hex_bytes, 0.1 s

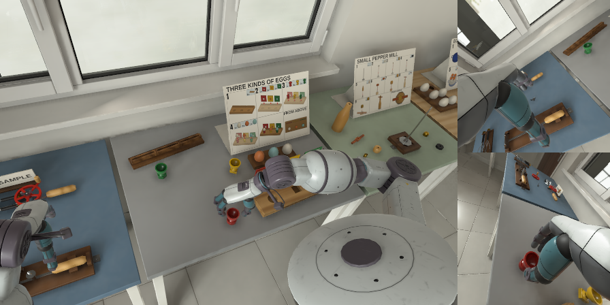R 117 949 560, 0 100 -1, -100 0 5, 53, tips 21 22 153, 29 95 154, 6 95 155. L -372 761 347, 0 100 0, 41 0 -91, 119, tips 21 14 152, 30 -130 154, 6 -130 154. Base. Camera 1022, 8 75 66, 99 -10 0

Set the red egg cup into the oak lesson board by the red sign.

7FB7FF8308008008009D78028138008007E78008007E7800800800800800800800000800800800800800800800800800800800800
